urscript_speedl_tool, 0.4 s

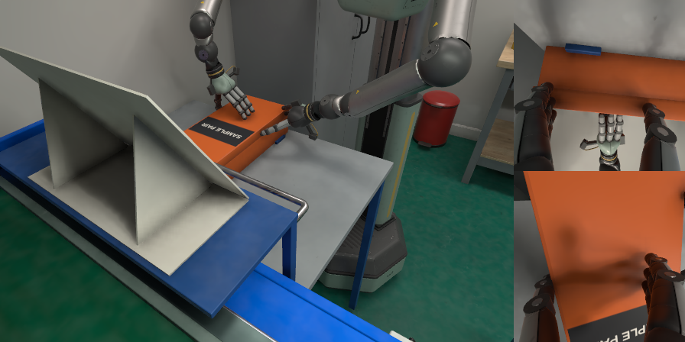R -119 598 1138, 28 96 -1, 76 -23 -61, 126, tips 0 -75 145, 23 74 147, 0 75 146, -23 74 147. L 38 612 1063, -69 49 52, -59 3 -81, 126, tips 0 76 145, 23 -74 147, 0 -74 147, -23 -74 146. Base. Camera 711, -3 61 79, 100 5 0

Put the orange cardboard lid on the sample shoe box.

speedl(in_tool([-0.001, -0.015, -0.005, 0.02, 0.00, 0.01]), a=5) # right
rq_move(26) # right
set_thumb([0.000, 0.000, 0.000]) # right
set_index([0.000, 0.000, 0.000]) # right
set_middle([0.000, 0.000, 0.000]) # right
set_ring([0.000, 0.000, 0.000]) # right
speedl(in_tool([0.008, 0.000, -0.010, -0.01, 0.02, 0.00]), a=5) # left
rq_move(0) # left
set_thumb([0.000, 0.000, 0.000]) # left
set_index([0.000, 0.000, 0.000]) # left
set_middle([0.000, 0.000, 0.000]) # left
set_ring([0.000, 0.000, 0.000]) # left
set_base([0.000, 0.000, 0.000])
